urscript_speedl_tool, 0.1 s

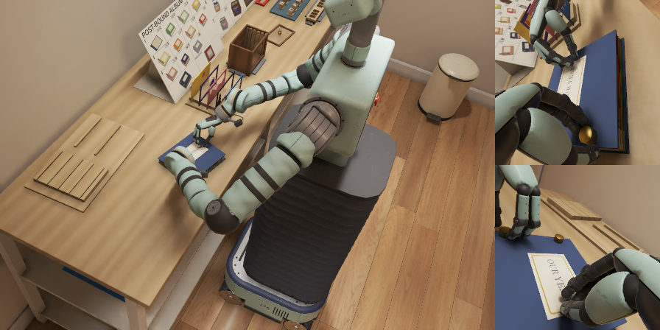R -12 1284 1154, -11 91 -39, -99 -15 -6, 2, tips 13 32 104, 20 46 106, 5 47 105. L -60 1282 1014, 0 100 -1, -1 -1 -100, 22, tips 13 -23 104, 20 -58 105, 5 -57 105. Base. Camera 1322, 9 76 64, 99 -11 0

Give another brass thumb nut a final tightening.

speedl(in_tool([0.000, 0.000, 0.000, 0.00, 0.00, 0.00]), a=5) # right
rq_move(236) # right
set_thumb([0.000, 0.000, 0.000]) # right
set_index([0.000, 0.000, 0.000]) # right
set_middle([0.000, 0.000, 0.000]) # right
speedl(in_tool([-0.001, -0.007, 0.003, 0.00, 0.00, 0.00]), a=5) # left
rq_move(181) # left
set_thumb([0.000, 0.000, 0.000]) # left
set_index([0.000, 0.000, 0.000]) # left
set_middle([0.000, 0.000, 0.000]) # left
set_base([0.000, 0.000, 0.00])
